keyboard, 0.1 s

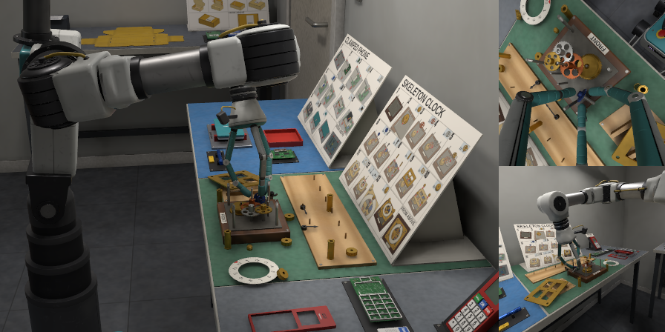R 16 628 1368, 14 93 -35, -36 38 85, 26, tips 0 -19 199, 17 11 199, -17 10 200. Camera 683, 0 38 92, 100 1 0

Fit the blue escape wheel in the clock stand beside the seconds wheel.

> f2 x12
